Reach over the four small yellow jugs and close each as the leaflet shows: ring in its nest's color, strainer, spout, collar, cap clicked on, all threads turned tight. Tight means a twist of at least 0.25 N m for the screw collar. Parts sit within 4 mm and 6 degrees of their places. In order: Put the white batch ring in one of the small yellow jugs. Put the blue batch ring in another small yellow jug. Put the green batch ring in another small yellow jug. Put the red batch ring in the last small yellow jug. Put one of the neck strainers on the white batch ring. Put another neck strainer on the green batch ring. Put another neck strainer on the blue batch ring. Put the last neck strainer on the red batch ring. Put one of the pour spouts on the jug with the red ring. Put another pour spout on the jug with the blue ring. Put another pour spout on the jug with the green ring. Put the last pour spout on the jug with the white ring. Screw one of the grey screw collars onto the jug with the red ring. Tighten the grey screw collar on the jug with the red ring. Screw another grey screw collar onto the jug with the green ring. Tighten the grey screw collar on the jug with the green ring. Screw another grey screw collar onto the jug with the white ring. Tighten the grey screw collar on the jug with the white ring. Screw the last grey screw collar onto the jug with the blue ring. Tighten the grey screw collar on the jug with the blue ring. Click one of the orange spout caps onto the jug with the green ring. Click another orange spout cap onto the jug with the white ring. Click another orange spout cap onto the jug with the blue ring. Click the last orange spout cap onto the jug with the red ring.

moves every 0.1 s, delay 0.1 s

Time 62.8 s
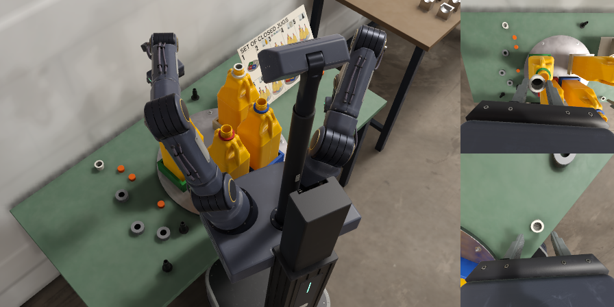C555 R611888564500600500599500488056e611756536 L456791516492599509577500564036e467723433

L512494501
hold
L501500499
L500500499
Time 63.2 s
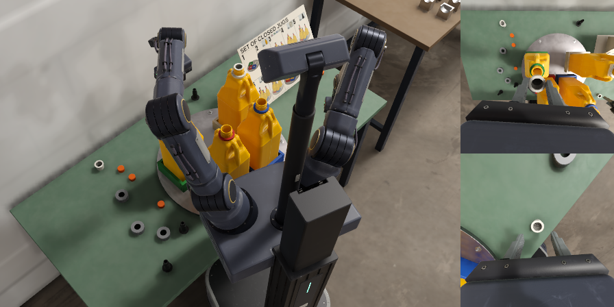C555 R611888564500600500599500488056e611756536 L459790517492599509577500564036e468723434

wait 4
L499500498
hold
hold
L499499499
hold
hold
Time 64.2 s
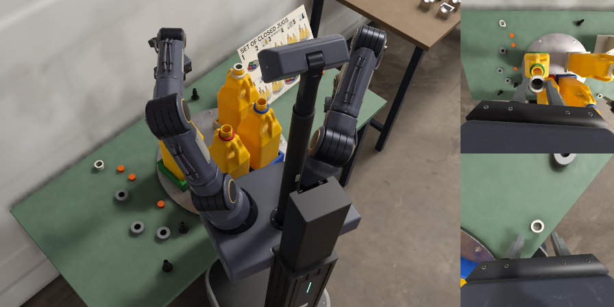C555 R611888564500600500599500488056e611756536 L458790517492599509577500564036e468723434

hold
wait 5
R500514499 L501516499
R500528499 L501532499
R500532499 L500539499
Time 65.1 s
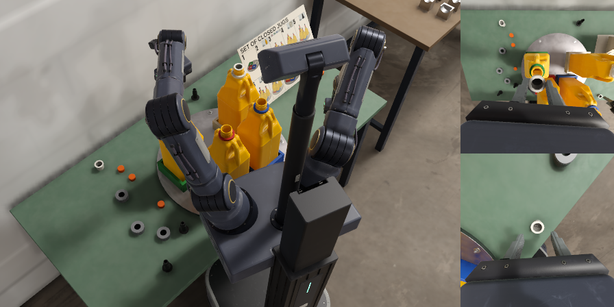C555 R611895564500600499599500488056e611761539 L459799517492599509577500564036e468723435

R501524500501499500500 L500532499
R500518499 L500523498
R500514499 L500516498
R500508499 L499512498
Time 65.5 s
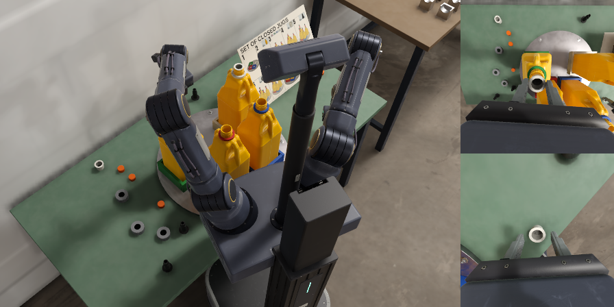C555 R611902564500600500599500489056e612768543 L459807517492599509577500564036e468723438

R500503499 L499509499
L499505499
hold
hold
